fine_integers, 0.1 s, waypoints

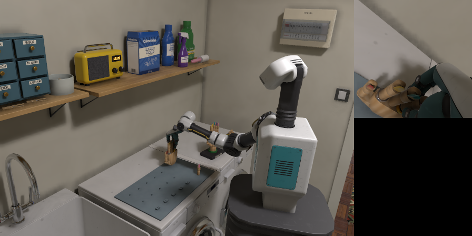R 522 -564 979, -5 -1 -100, 92 -38 -4, 9, tips 15 33 125, 23 54 125, 6 59 125, -10 43 56, -22 42 51. Base. Camera 141 981 1761, 21 -91 -35, -97 -24 3
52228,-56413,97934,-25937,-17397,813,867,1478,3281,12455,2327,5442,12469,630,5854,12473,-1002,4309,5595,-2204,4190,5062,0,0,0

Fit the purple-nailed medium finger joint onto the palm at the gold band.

52149,-56413,97387,-25881,-17351,863,0,1419,4695,11953,2319,5206,12357,580,5248,12260,-1019,4292,5583,-2168,4191,5053,-22,-54,4
